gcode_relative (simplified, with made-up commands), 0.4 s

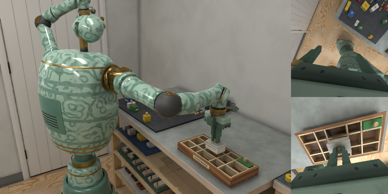R 267 -608 108, 0 -2 -100, -33 -94 2, 14. L 287 239 485, 10 0 -100, 0 -100 0, 110. Base. Camera -712 -1022 680, 72 60 -34, 64 -77 -1

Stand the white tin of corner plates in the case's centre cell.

T1 G91 G1 X-1.0 Y1.6 Z-8.8 A0.0 B0.0 C-0.5 S0.4
